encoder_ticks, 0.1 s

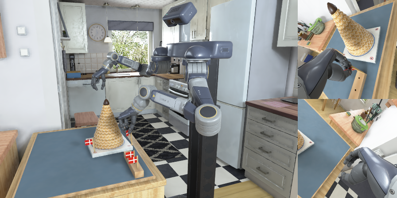R joints 86 80 -69 102 84 -75 1, 457 -386 290, 1 0 -100, 98 20 1, 23, tips 15 28 124, 24 66 125, 6 65 125, -10 40 66, -22 39 60. L joints 65 60 -97 124 51 -65 16, 387 108 152, 0 0 -100, -73 68 0, 0, tips 15 -41 124, 24 -51 125, 6 -53 124, -10 -42 56, -22 -40 52. Torso joints 640. Base. Camera 634 1098 547, -33 -92 -22, -94 34 -1
3030,2962,1259,3211,2999,1199,2062,23,15,28,124,24,66,125,6,65,125,-10,40,66,-22,39,60,2786,2732,943,3458,2629,1306,2235,0,15,-41,124,24,-51,125,6,-53,124,-10,-42,56,-22,-40,52,640,0,0,2048

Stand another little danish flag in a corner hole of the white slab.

3030,2962,1259,3211,2999,1199,2062,23,15,28,124,24,66,125,6,66,125,-10,40,65,-21,39,60,2740,2683,933,3487,2492,1231,2397,0,17,-58,117,21,-41,121,5,-46,121,-10,-43,56,-21,-41,51,640,0,0,2048
